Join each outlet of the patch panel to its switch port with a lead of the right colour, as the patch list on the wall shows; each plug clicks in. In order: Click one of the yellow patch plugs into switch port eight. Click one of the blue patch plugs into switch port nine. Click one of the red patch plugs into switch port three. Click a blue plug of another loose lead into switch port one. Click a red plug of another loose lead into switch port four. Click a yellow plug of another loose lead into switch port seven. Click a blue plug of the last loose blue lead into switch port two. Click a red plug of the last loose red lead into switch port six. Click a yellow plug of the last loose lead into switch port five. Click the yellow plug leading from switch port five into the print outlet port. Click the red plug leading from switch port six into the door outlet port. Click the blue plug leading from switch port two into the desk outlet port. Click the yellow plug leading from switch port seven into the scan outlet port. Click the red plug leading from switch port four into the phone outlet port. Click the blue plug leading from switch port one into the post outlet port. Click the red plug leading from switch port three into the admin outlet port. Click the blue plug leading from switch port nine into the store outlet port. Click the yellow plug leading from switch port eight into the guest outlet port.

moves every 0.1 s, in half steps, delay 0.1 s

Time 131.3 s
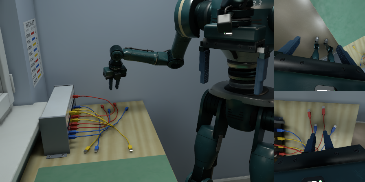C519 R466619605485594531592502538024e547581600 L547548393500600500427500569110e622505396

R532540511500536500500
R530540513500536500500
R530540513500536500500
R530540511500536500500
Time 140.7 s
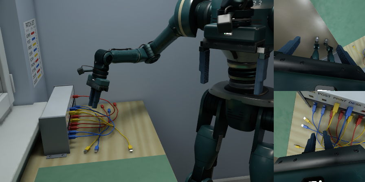C519 R448612530472594480441500581023e516571596 L547548393500600500427500569110e622505396

R562498462499462497500
R559506464501462498500
R555514464500462500500
R552526467500462500500
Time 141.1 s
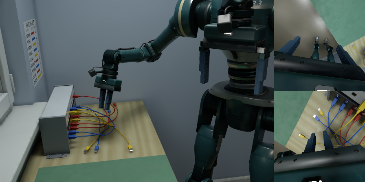C519 R462612521480594472419500558023e517570598 L547548393500600500427500569110e622505396

R549534470500462500500
R546544472498462499500
R542550472498462499500
R541554474500462500500
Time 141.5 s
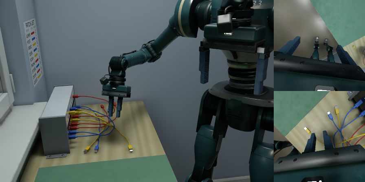C519 R473620515488594468406499533023e518570598 L547548392500600500427500569110e622505396

R541554474500462500500
R543554475500462500500
R540550476500464500500
R531540479499472502500
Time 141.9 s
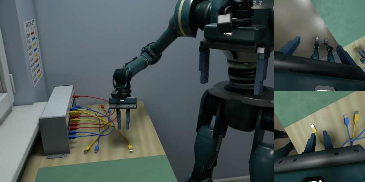C519 R481630510497594466400499508023e517573595 L547548392500600500427500569110e622505396

R522528486500480500500
R513514494498488499500
hold
R500500500500500500500
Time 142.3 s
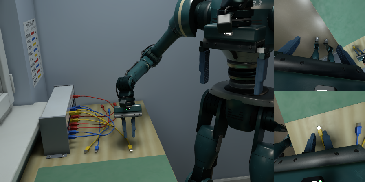C519 R487638506503594466401499489023e517575592 L547548392500600500427500569110e622505396

R500500500
R500506500
R500528500500498500500
R498548499500496500500
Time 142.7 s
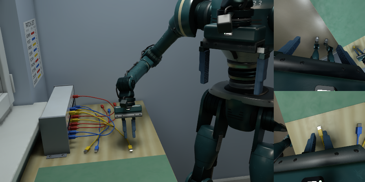C519 R487639506503594466401499488023e517575592 L547548392500600500427500569110e622505396

R499552497
R501544498500498500500
R502528501
R500514500
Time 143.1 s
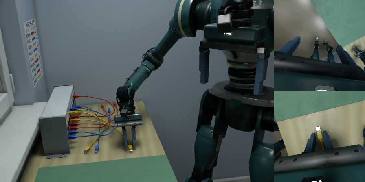C519 R487649506504594466401499486023e519579589 L547548392500600500427500569110e622505396

hold
hold
R500500500500500500477
hold
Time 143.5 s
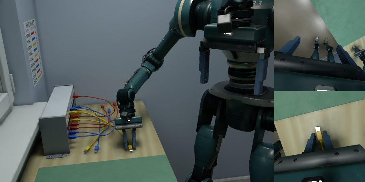C519 R487651506504594466401499486023e519579589 L547548392500600500427500569110e622505396

hold
hold
hold
hold
R499482502500512500500
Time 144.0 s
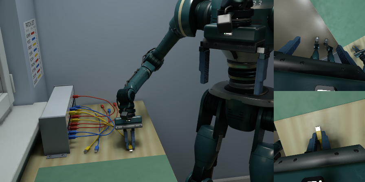C519 R487651506504594466401499486014e519579589 L547548392500600500427500569110e622505396

R499464504500524500500
R498460516502532501500
R498468529500536500500e527494531
R500478542500538500500e538492537
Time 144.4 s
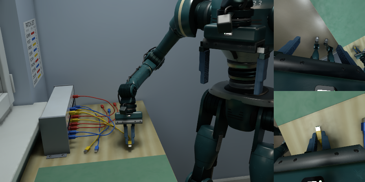C519 R487645507499594466400499501014e521578592 L547548392500600500427500569110e622505396

R499486551500540500500
R498490554500540500500
R500490555500538500500
R500490555500538500500
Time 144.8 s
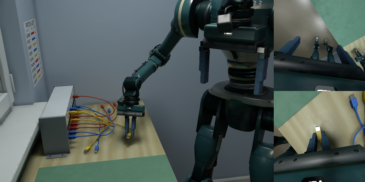C519 R487641516490594467403499526014e529576600 L547548393500600500427500569110e622505396

R500490555500538500500
R498490554500538500500
R498490554502538501500
R500490555502538501500
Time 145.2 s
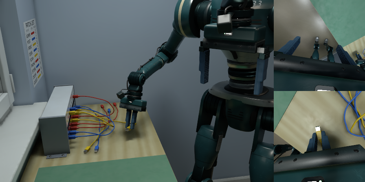C519 R486638529480594471417500555014e540573606 L547548393500600500427500569110e622505396

R502490556500538500500
R500490555500538500500
R498488554500538500500
R490482552500538500500
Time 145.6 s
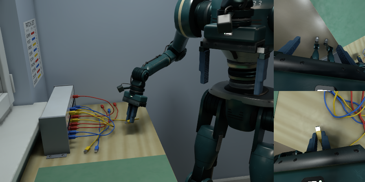C519 R487637540474594477433500574014e551572609 L547548392500600500427500569110e622505396

R478476550502536501500
R459462543502536501500
R441448534501536498500
R426440525501534498500
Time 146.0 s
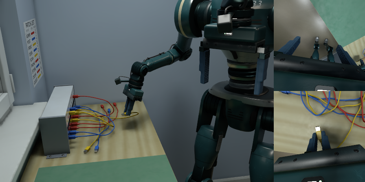C519 R482631552467594486459499591014e557572609 L547548392500600500427500569110e622505396

R415438519500530500500
R409444512500524500500
R404454509500518500500
R397470504500512500500
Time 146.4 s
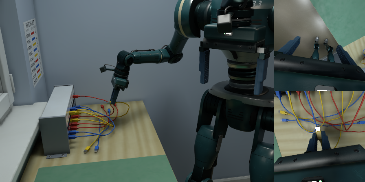C519 R467619556466594492479500598014e543575605 L547548392500600500427500569110e622505396

R394486501499506502500
R395502497
R400514495
R424526494502500501500
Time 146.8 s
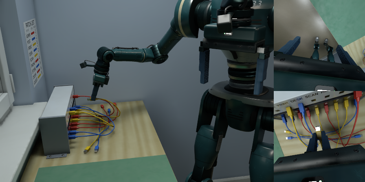C519 R444613557466594495487501599014e524573600 L547548392500600500427500569110e622505396

R451530495
R477520498
R494506500
hold
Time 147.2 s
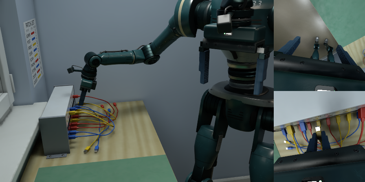C519 R429618556465594496487500599014e515572594 L547549392500600500427500569110e622505396

R501502498
hold
R492504497498500499500
R484506497
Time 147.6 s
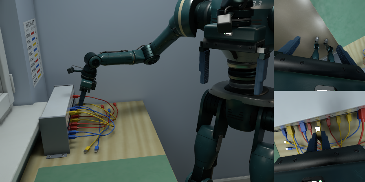C519 R429618556465594496487500599014e515572594 L547548392500600500427500569110e622505396

R480506495498500499500
R482502496
R484500497
R482500498
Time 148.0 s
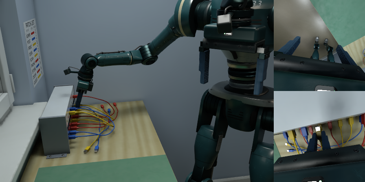C519 R425619555466594495487501599014e512572592 L547549392500600500427500569110e622505396

R480500497
R479500495
R475500493
R475500493
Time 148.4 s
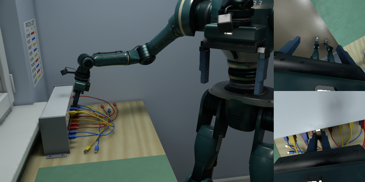C519 R422620555467594495488501599014e509571590 L547548393499600500427500569110e622505396

R475500493
hold
hold
R485500495
R493500495
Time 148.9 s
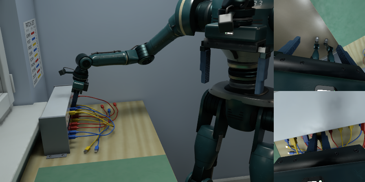C519 R421619555468595496488500599014e507571588 L548548393499600500427500569110e622505396

R503500499
R503500497
R503500497
hold
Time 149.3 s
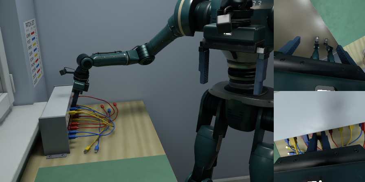C519 R421620555466594495488501599014e509571589 L547549392500600500427500569110e622505396

hold
R503500497498500499510
hold
hold
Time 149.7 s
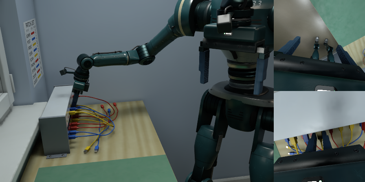C519 R422620554466594495488501599022e509571589 L547548392500600500427500569110e622505396

hold
R503496503
R514476514500504500500
R526458528502512501500
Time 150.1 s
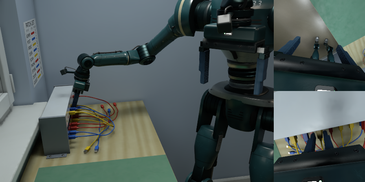C519 R422619555466594494488501599024e509571590 L547549392500600500427500569110e622505396

R535464552502526501500
R537480570500536500500
R540494578500540500500
R540498580500540500500
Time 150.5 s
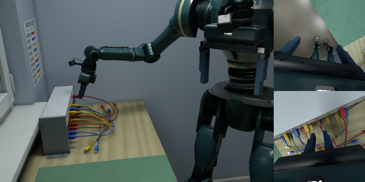C519 R430612567465594501508501600024e516571596 L547548392500600500427500569110e622505396

R540498580501538498500
R540496578503538499500
R540498578502540501500
R540500578500540500500
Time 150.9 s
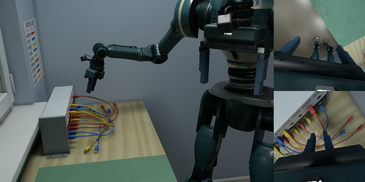C519 R439612584467594512536501593024e526573601 L547548392500600500427500569110e622505396

R541506576501540498500
R540514573503540499500
R537524570502540501500e533508503
R534534567500538500500
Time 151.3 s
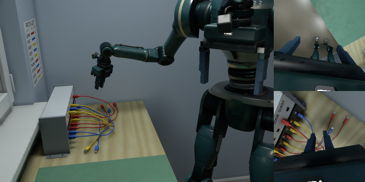C519 R447614600472594521562501578024e535576602 L547548392500600500427500569110e622505396

R533546563500538500500
R534552561501540498500
R532554560502540501500
R532554560502538501500
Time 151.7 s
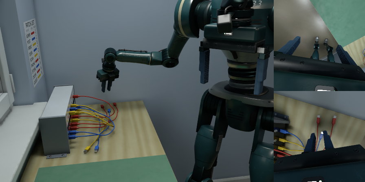C519 R453622612479594526580501560024e541579601 L547548392500600500427500569110e622505396

R534554559500538500500
R531550556500536500500
R525540545500530500500
R517528531500520500500
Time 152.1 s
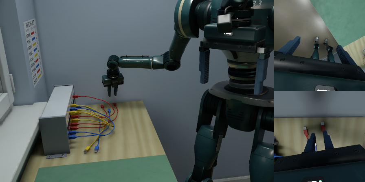C519 R460634625487594531594501535024e543582598 L547548392500600500427500569110e622505396

R509514518502510501500
hold
hold
hold
R500526500
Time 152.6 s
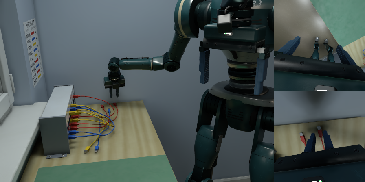C519 R462638629490594533597502525024e542582597 L547548392500600500427500569110e622505396

R500552500
R501556498499498497500
R499544497e493502495
R501528498
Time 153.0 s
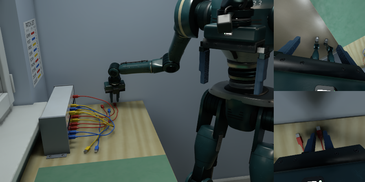C519 R462646629491594533597501526024e541584595 L547548392500600500427500569110e622505396

R500514500
hold
hold
hold
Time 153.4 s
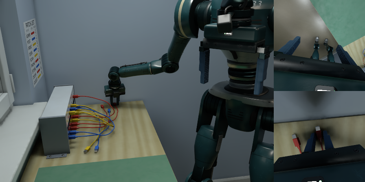C519 R462650629491594532597501526024e540584595 L547548392500600500427500569110e622505396

R500500500500500500476
hold
hold
hold
hold
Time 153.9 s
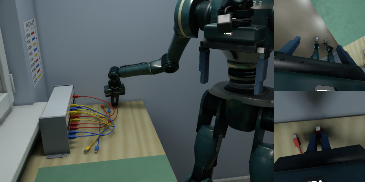C519 R462650629491594532597501526014e540584595 L547548392500600500427500569110e622505396

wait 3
R508474490500488500500
R518452474499478502500
R535456449499470502500
R550474424500466500500
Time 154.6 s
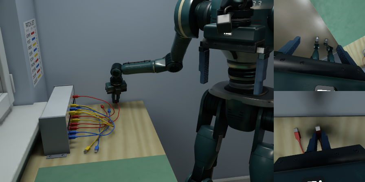C519 R465644625486594531593502536014e545583596 L547548393500600500427500569110e622505396

R555486409500462500500
R552486406498462499500e573494498
R545482401498462499500e559490500
R536478398498462499500e544492501
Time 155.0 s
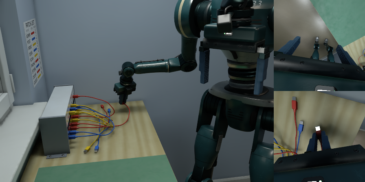C519 R476640606478594527579501561014e562584596 L547548392500600500427500569110e622505396

R518470400500462500500e522494504
R498460408500462500500e497494509
R473450425498462499500
R452444438498462499500
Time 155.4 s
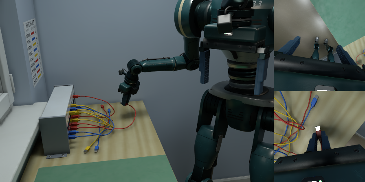C519 R479632586471594520559501581014e568582597 L547549392500600500427500569110e622505396

R434438451500462500500
R423436460500462500500
R413442465500462500500
R406454467500462500500
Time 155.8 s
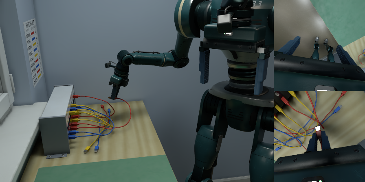C519 R464619575467594511534501594014e553580602 L547548392500600500427500569110e622505396

R401470469500462500500
R396484470497462501500
R397502474499462502500e410468490
R404516479499464502500
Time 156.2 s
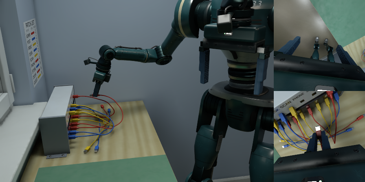C519 R445613570466594502510501600014e531575602 L547548392500600500427500569110e622505396

R425526484499472502500
R451528489500480500500
R478520496500490500500
R494508500
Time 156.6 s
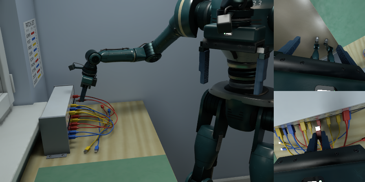C519 R429617566466594495488501599014e518570598 L547549392500600500427500569110e622505396

R500500500499500502500
hold
R500502500
R492504497
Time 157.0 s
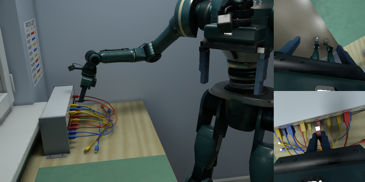C519 R428618566465593495487501599014e517570598 L547548392500600500427500569110e622505396

R484506497501498498500
R482504496
R484502497
R484502497
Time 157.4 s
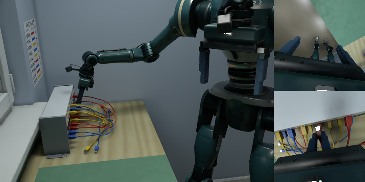C519 R425619565466594495486500599014e515570596 L547549392500600500427500569110e622505396

R482500498
R480500497
R479500495
R477500494
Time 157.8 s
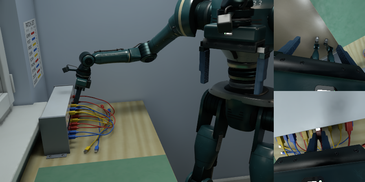C519 R422619565466594495486500599014e512569594 L547548393500600500427500569110e622505396

R474500495
R474502495
hold
hold
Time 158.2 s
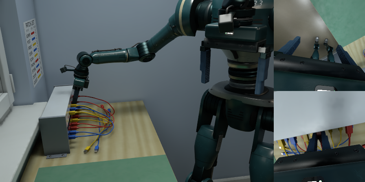C519 R420619565468595496487500599014e509568592 L548548393499600500427500569110e622505396

R484502497
R492502497
R501502498
R503500497
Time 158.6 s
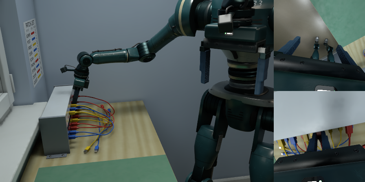C519 R420619565467594496487500599014e509569592 L547548393499600500427500569110e622505396

hold
R501500496
hold
R501500496499500502510
R503500497500500500509
